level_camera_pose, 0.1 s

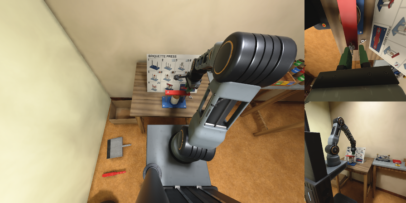R 241 580 411, 1 100 0, -9 0 100, 22. Base. Head 0 62. Camera 1593, 0 88 47, 100 0 0
R560645353501600500491500600022 B500500500 E500500

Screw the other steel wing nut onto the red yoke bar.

R560644359501600500459500591022 E500499
